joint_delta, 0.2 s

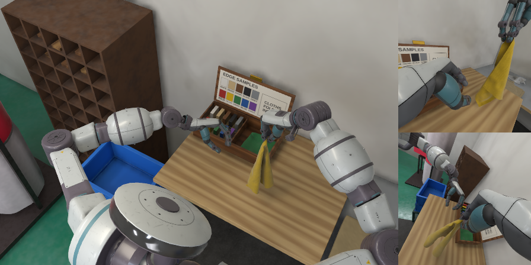R joints 116 43 -74 101 106 -68 -13, 688 -41 401, 1 7 -100, 30 95 7, 0, tips 21 53 153, 32 65 156, 6 62 154. L joints 85 64 -68 108 113 -33 10, 690 149 228, -15 -70 -69, -90 39 -20, 30, tips 21 -33 153, 30 -83 155, 6 -84 155. Torso joints 486. Base. Camera -220 -305 1524, 54 34 -77, 52 -85 -1

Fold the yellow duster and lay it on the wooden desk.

R485485520471546470406501t505532485i496476489m501491495 L479479513469573487464500t500500501i500500500m500500500 B500500500
